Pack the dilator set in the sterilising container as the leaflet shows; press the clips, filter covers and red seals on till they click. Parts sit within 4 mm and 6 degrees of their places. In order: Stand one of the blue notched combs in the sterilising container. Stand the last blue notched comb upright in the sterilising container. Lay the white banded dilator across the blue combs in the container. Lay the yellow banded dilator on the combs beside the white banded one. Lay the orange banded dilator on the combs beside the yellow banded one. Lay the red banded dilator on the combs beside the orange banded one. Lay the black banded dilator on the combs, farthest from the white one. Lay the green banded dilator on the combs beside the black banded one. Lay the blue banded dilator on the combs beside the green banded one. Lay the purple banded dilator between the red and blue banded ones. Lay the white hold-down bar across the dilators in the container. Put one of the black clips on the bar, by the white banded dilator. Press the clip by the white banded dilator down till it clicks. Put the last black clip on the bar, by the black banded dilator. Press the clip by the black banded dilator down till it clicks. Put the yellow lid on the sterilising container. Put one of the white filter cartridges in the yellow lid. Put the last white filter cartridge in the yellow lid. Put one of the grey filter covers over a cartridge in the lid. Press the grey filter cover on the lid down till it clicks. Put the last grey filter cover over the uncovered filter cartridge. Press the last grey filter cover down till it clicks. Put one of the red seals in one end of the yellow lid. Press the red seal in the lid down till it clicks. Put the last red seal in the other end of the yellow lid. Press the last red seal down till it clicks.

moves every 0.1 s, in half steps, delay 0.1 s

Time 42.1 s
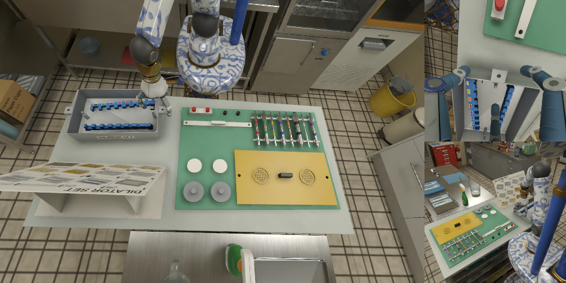C565 R455660362499600502475502403099t500443647i550529647m450529647e492544410

R393502503500474500500
R395504503500478502500
R395506505500482502500
R401514504500486500500
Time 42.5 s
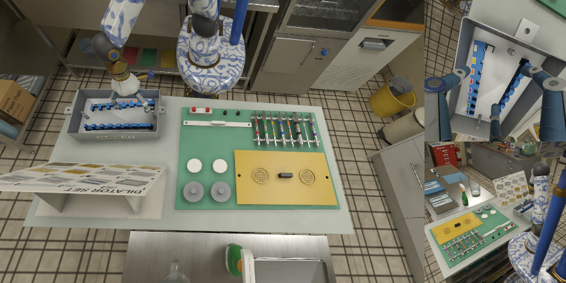C565 R431660362499600503494503400099t500443647i550529647m450529647e481549403

R413524503500492500500
R445534502
R478536500
R496522499
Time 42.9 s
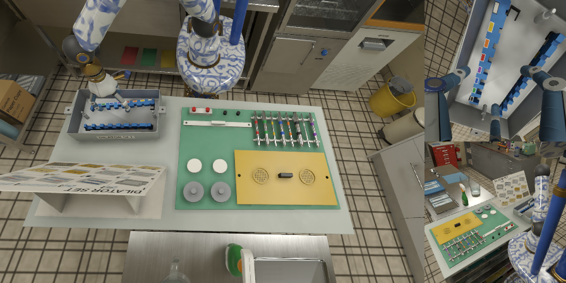C565 R413666364500600503501503400099t500443647i550529647m450529647e469556397

hold
R502500500
hold
hold
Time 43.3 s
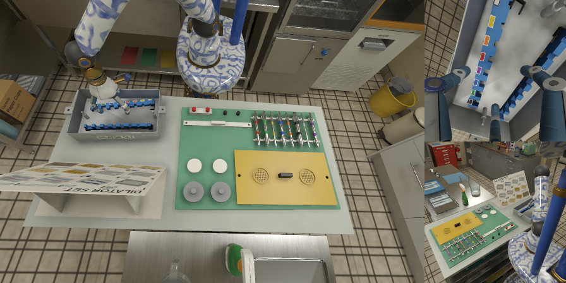C565 R412669363499600503501503400099t500443647i550529647m450529647e468558396

hold
hold
R500514500
R500528500
R500534500
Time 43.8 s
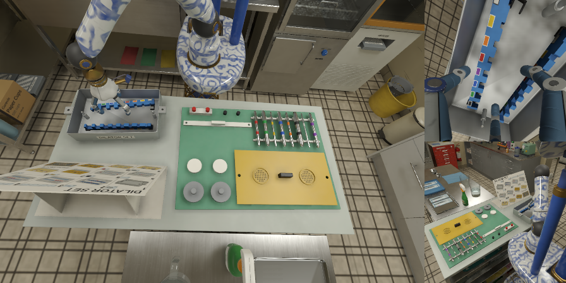C565 R412671363499600503500503400099t500443647i550529647m450529647e468558396

R500534500
R500530500
R500524500t500501500i499500500m501499500
R501514496t500504500i495498500m505497500
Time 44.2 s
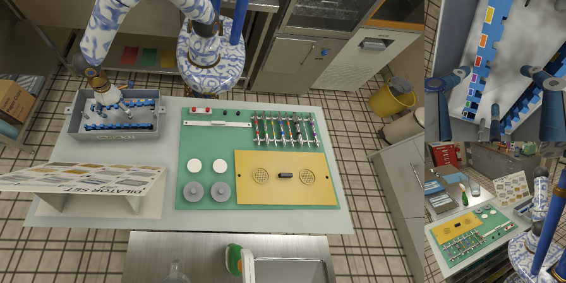C565 R412678363499600503501503400099t500443647i550529647m450529647e465561393

R505504493t500502500i498499500m501499500
R504500491t500502500i497498500m503498500
R503498491t500507500i492495500m508496500
R503500491t500512499i486492499m514492499
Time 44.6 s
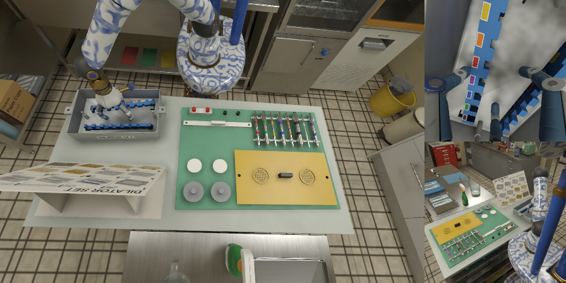C565 R413679362499600503501503400093t500445647i547527647m453527647e465562392

R504500491t500511499i487493499m513493499
R504500491t500497500i505503500m495503500
R504498491t500497500i506503500m494503500
R504498489t500494500i508504500m492504500
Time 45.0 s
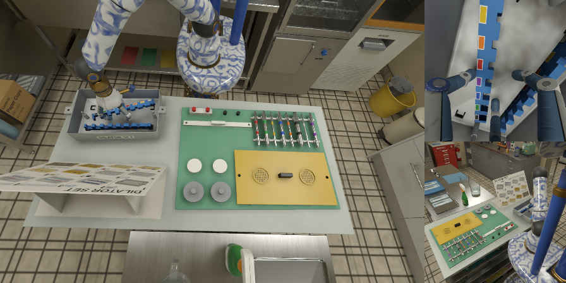C565 R414679360499600503501503400076t500452647i539523647m461523647e465562391

R503500491t500498500
R501500496
Rm499501500
hold
hold
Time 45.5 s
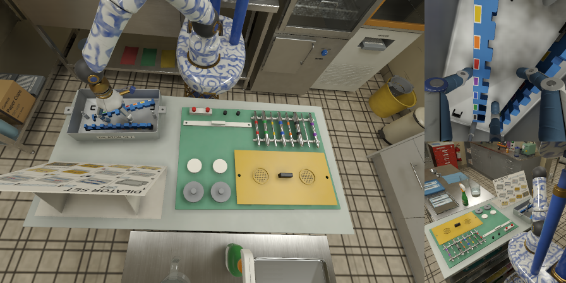C565 R414679358499600503501503400086t500449647i544525646m456525646e466563391

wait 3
R505500505500494500500t500502500i498499500m502499500
R508498511500486500500t500505500i493496500m507496500
R510498510500484500500t500509499i488494499m511493499
R510500510500486500500t500502500i499500500m501499500
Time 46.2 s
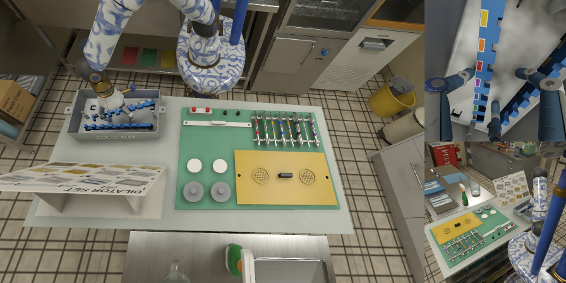C565 R415679360499600503507503400078t500452647i540523646m460523646e466562392

R510500510500486500500t500501500i500500501m500500501
R510498510500486500500t500504500i496497500m504498500
R510498510498486500500t500509499i489494498m511494498
R510500510498486500500t500504500i497498500m503498500
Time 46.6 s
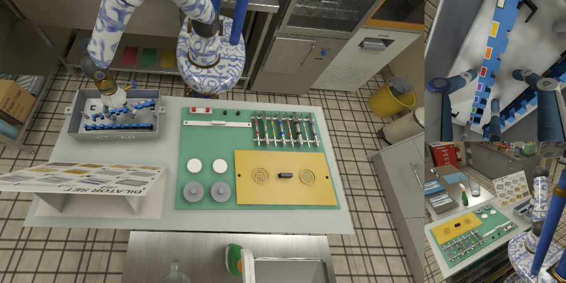C565 R418679362499600502518503402067t500457646i535520646m464520647e467560394

R508500511500486500500i500500501m500500501
R508502511500484500500t500503500i496498500m504498500
R508502509500484500500t500502500i498499500m502499500
R508500509500486498500t500504500i496498500m504498500
